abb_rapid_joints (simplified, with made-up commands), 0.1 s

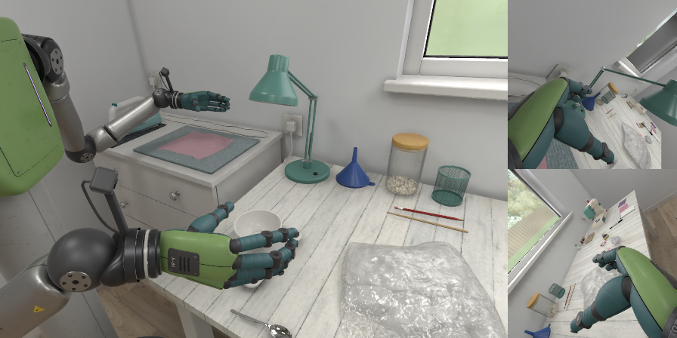R joints -8 17 9 129 23 -40 82, 526 -259 1036, 72 67 -19, 68 -73 -1, 96, tips 15 -12 123, 21 106 124, 4 106 125, -13 107 122, -28 104 102. L joints -13 24 40 109 94 -56 26, 458 418 1027, 50 -85 -15, -86 -51 -1, 96, tips 15 12 123, 21 -106 124, 4 -106 125, -13 -107 122, -28 -104 102. Camera 502 -595 1306, 7 88 -48, 99 -12 -7
T_ROB_R: MoveAbsJ [-8.4,16.9,9.1,128.7,23.0,-40.2,82.2], v10, fine, tool0;
T_ROB_R: g_MoveTo 96.0;
T_ROB_R: Set_thumb [15.3,-11.9,123.1];
T_ROB_R: Set_index [21.1,105.8,124.2];
T_ROB_R: Set_middle [3.9,106.3,125.3];
T_ROB_R: Set_ring [-12.6,106.7,121.6];
T_ROB_R: Set_little [-28.2,104.3,102.2];
T_ROB_L: MoveAbsJ [-12.8,24.4,40.4,109.1,94.4,-56.1,26.4], v10, fine, tool0;
T_ROB_L: g_MoveTo 96.0;
T_ROB_L: Set_thumb [15.0,11.9,123.1];
T_ROB_L: Set_index [21.1,-105.6,124.2];
T_ROB_L: Set_middle [4.0,-106.2,125.3];
T_ROB_L: Set_ring [-12.6,-106.9,121.5];
T_ROB_L: Set_little [-28.1,-104.4,102.2];

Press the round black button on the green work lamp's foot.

T_ROB_R: g_MoveTo 81.6;
T_ROB_R: Set_thumb [62.8,30.5,117.3];
T_ROB_R: Set_index [23.1,123.0,115.1];
T_ROB_R: Set_middle [3.9,121.9,122.3];
T_ROB_R: Set_ring [-13.1,115.2,118.6];
T_ROB_R: Set_little [-29.7,106.3,100.7];
